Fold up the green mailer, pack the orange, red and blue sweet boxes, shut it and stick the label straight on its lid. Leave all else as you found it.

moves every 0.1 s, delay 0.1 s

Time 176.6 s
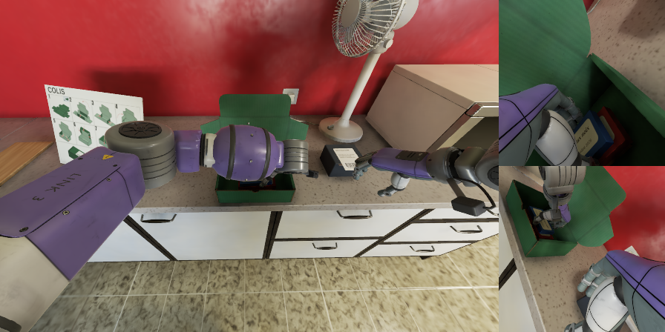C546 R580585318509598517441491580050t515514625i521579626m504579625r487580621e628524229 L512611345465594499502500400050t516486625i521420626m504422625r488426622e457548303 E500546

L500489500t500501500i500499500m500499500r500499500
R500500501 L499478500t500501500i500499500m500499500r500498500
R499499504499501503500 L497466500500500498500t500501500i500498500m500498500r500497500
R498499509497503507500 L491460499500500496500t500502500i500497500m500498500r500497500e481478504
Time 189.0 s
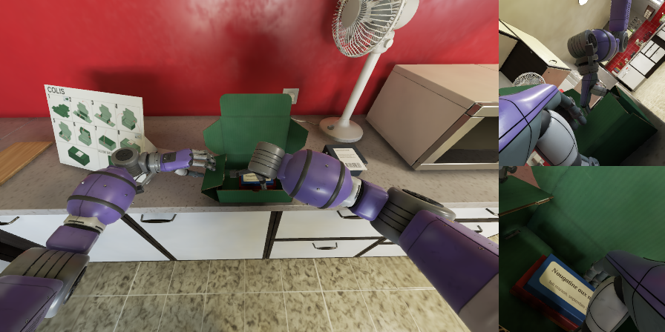C546 R514615344514599500499500600073t515503625i521591625m504591625r487591621e576573288 L465604345565571528426567506050t515485624i521421625m504420625r488420622e412586264 E500546

R500500500
L500500500
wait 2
R499500500
hold
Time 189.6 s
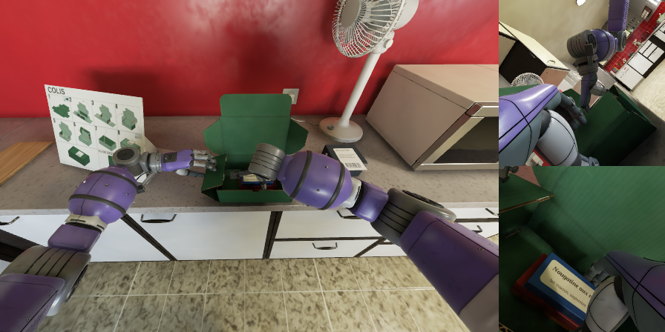C546 R513615344514599500499500600073t515503625i521591625m504591625r487591621e576574287 L465604345565571527425566506050t515485624i521421625m504420625r488420622e413586265 E500546

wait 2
Rt500505500i500493500m500494500r500494500
Rt500510500i500488500m500489500r500488500
Rt500511500i500487500m500488500r500488500
Rt500510500i500495500m500495500r500495500
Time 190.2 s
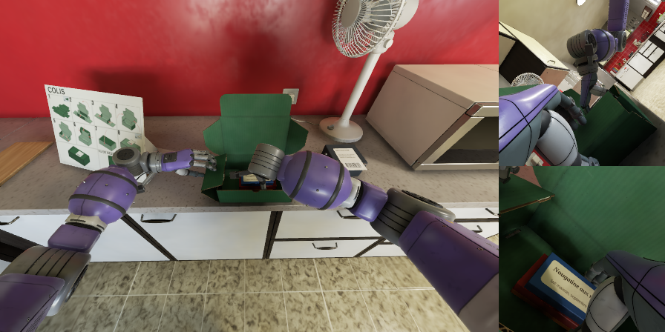C546 R513615344514599500499500600057t515510625i521582625m504583625r487582621e576574287 L465604345565571527425566506050t515485624i521421625m504420625r488420622e413586265 E500546

Rt500498500i500499500
Rt500505500i500497500m500499500
Rt500512499i500493500m501496499r500499500
Rt501518498i500490499m501495499r500498500
Rr500497500
Rt501518498i500488499m500493499
R502500500
R506500500r500497500
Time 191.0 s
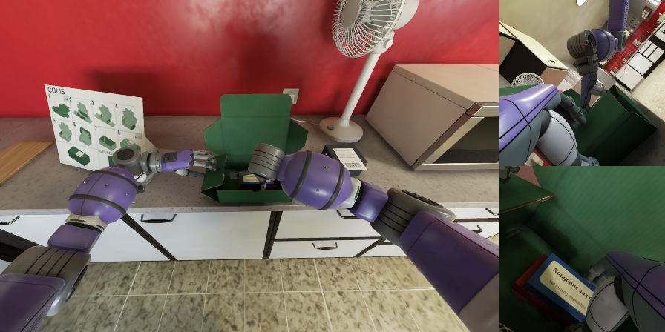C546 R513615344514599500499500600052t515512625i521579626m504579625r487580622e576574287 L465604345565571527425566506050t515485624i521421625m504420625r488420622e413586265 E500546

R508500500 L503501500
R509500500 L507504500
R508500500 L510505501
R504502500 L511504501501499502500
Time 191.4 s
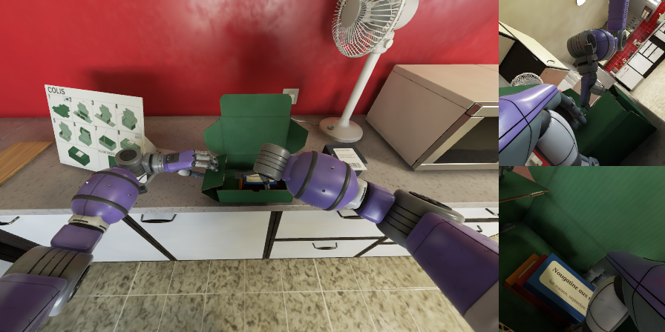C546 R517615344514599500499500600052t516511625i521579626m504579625r487579622e579573286 L467605345565571527425566506050t515485624i521421625m504420625r488420622e414587265 E500546

L510501502502499506500
L510498502503500509500
L511496504504500511500
L513496505505500513500
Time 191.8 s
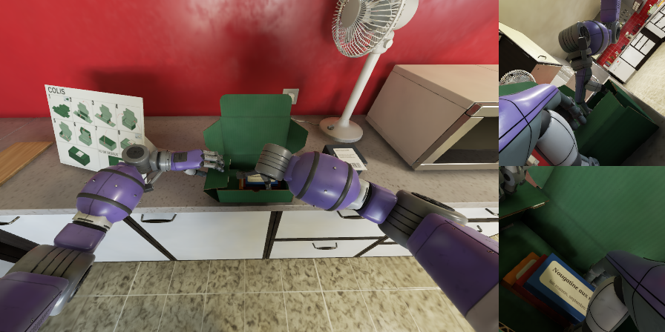C546 R517615344514599500499500600052t516511625i521579626m504579625r487579622e579574286 L471605346557576530419558508050t515486624i521421625m504420625r488420622e414586265 E500546

L514496506506499515500
L513498506506499515500
L513499506506498515500
L511501505505498514500t499499500
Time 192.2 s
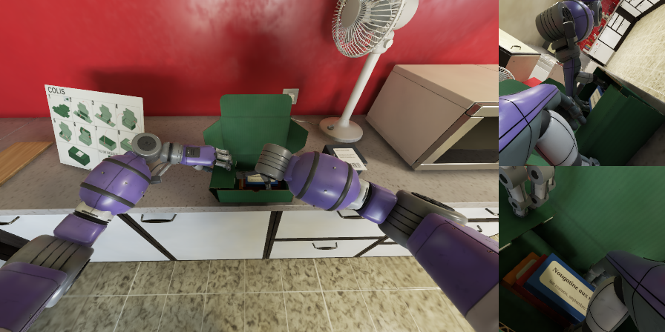C546 R517615344514599500499500600052t516511625i521579626m504579625r487579622e579573286 L476604349539584537408538511051t516486624i521421625m504420625r488420622e413584268 E500546

L510501505504498513500
L507501504502498509500
L505501502501499506500t499498500
R500502500 L502501501
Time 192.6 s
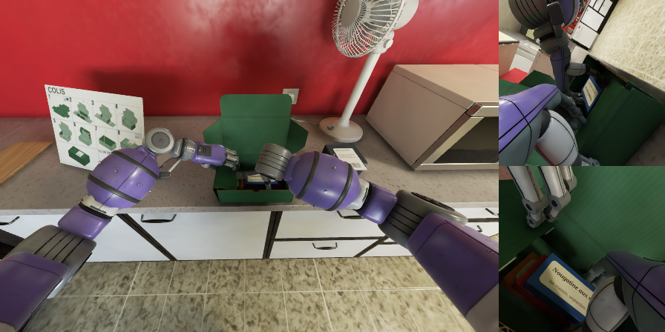C546 R517615344514599500499500600052t516511625i521579626m504579625r487579622e579573286 L479605351523588542403521509051t515487624i521421625m504420625r488420622e413581271 E500546

Rt499518497m500495499r501497499
Lt499497500
hold
hold
hold
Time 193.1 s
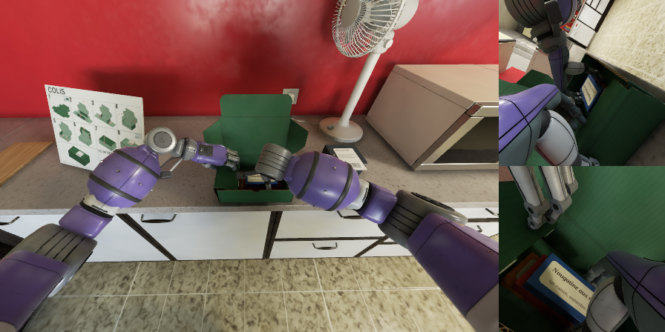C546 R517615344514599500499500600052t515511624i521578626m504579625r488579621e579574286 L479605351522588543402520509050t515486625i521421625m504420625r488420622e414581272 E500546

L501502501501499502500t499499500i500503500m500503500r500503500
L501505502502497505500i500505500m500505500r500505500
L502508503502496508500t500500499i500499500m500505500r500505500
L502510504502495510500i500498500m500505500r500505500
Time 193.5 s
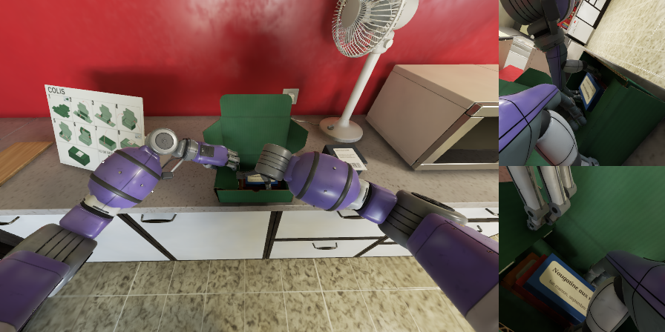C546 R517615344514599500499500600052t515511624i521578626m504579625r488579621e579574286 L479606351518588544402516507048t515486625i521423625m504423625r488423622e414581272 E500546

L502514503501495510500t501493500i500503500m500500499r500504500
L502518502501496508500t501492500i500506500
L501519501m500499500
L500517500500501500500t500493499i500505499m500502500r500503500
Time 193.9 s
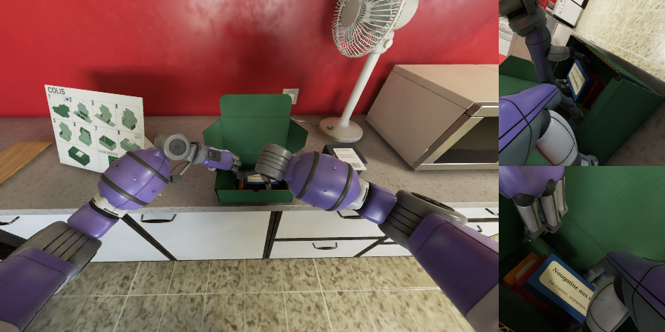C546 R517615344514599500499500600052t515511624i521578626m504579625r488579621e579574286 L479612353502588547400502500041t515481624i521425625m504426624r488428622e415581273 E500546

L500512500500501499500t500492499i500505499m500504500
Lt501491499i500505500m500504500r500503500
Lt501490499i500504500m500503500r500503500
Lt502488498i500505500m500503500
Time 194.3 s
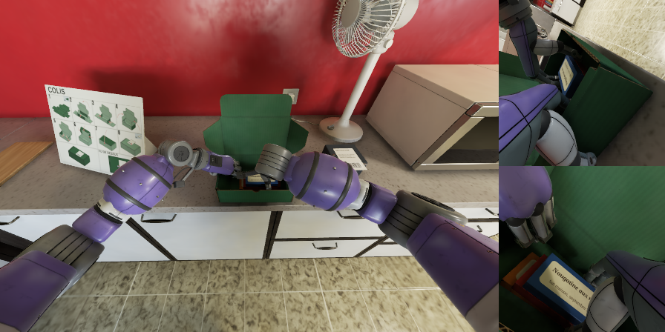C546 R517615344514599500499500600052t515511624i521578626m504579625r488579621e579574286 L479617353503588547400503501033t515478624i521431625m504429625r488431622e416583272 E500546

Li500505499m500504500r500503500
Lt501492499i500503500m500502500
Lt501496499i499500500
L502500500500501499500t501494499
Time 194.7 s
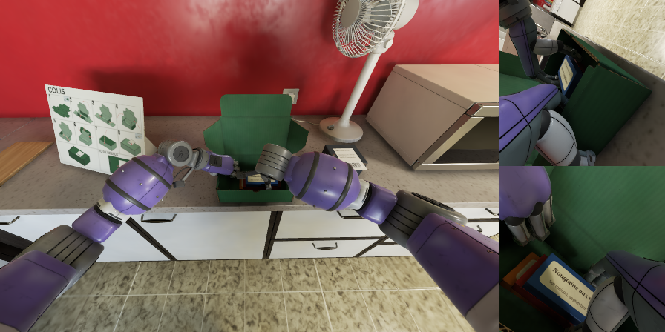C546 R517615344514599500499500600052t515511624i521578626m504579625r488579621e579574286 L479617353502588547400502501028t515476624i521433625m504433625r488434622e416583272 E500546

L501500500500501498500t502484496i500505498m500502499
L500500500500502496500t503481495i500507498m500503499
L499500500500503494500t503479495i500509498m500505499r500502500
Rt501519498i500490498r500498500 L499499499500503494500t503481495i500508498
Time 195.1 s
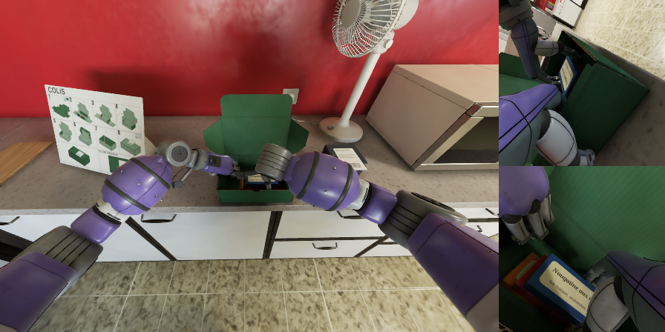C546 R518615344514599500499500600052t515511624i521578626m504579625r488579621e579574286 L479617353507588547400506503020t515471623i521436624m504435624r488435622e415583271 E500546

L498499499500503495500t502483495i500508498m500504499r500503500
L498499500500503495500t502485495i500508498m500504499r500504500
L498499500500502496500t501486495i500508498m500504499
L498499500500501497500t501486495i499509498m500504500r500503500
